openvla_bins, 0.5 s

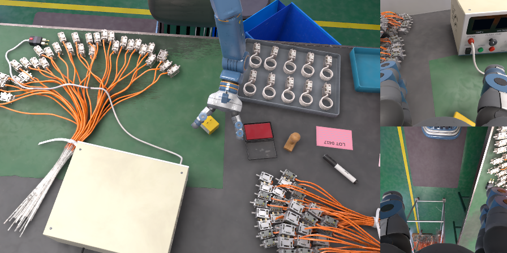R -435 -732 1271, -4 42 91, -5 91 -42, 115, tips 0 -72 116, 15 70 117, -15 70 117. L 88 6 1193, -25 97 2, -97 -25 7, 115, tips 0 72 116, 15 -71 117, -15 -71 117. Camera 1221, 4 -42 -91

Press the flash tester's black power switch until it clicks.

128 128 128 128 128 128 255 128 128 128 128 128 128 128 128 128 128 125 127 128 128 128 255 128 128 128 128 128 128 128 128 128
